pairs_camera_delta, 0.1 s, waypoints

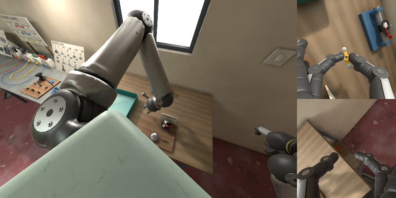R 499 173 429, 38 16 91, 45 83 -34, 30, tips 0 -25 145, 23 103 129, 0 23 147, -23 98 133. L 39 27 719, 5 1 100, 72 -70 -3, 6, tips 0 13 145, 23 -79 145, 0 -11 146, -23 -84 143. Base. Head 42 52. Camera 702, 0 -61 -79

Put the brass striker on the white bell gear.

R: position x=+0 y=+0 z=+0 rotation rx=+0.1 ry=+0.6 rz=+0.4 grip=-1 thumb thumb_x=+0 thumb_y=+1 thumb_z=+0 index index_x=+0 index_y=+0 index_z=+0 middle middle_x=+0 middle_y=-1 middle_z=+0 ring ring_x=+0 ring_y=+4 ring_z=-4 | L: position x=+19 y=-41 z=+24 rotation rx=+4.5 ry=+2.1 rz=+7.8 grip=-6 thumb thumb_x=+0 thumb_y=-9 thumb_z=-3 index index_x=+0 index_y=+0 index_z=+0 middle middle_x=+0 middle_y=+13 middle_z=-5 ring ring_x=+0 ring_y=-4 ring_z=-3 | base forward=+0 left=+0 turn_left=+0.0 | head pan=-0.1 tilt=+0.0
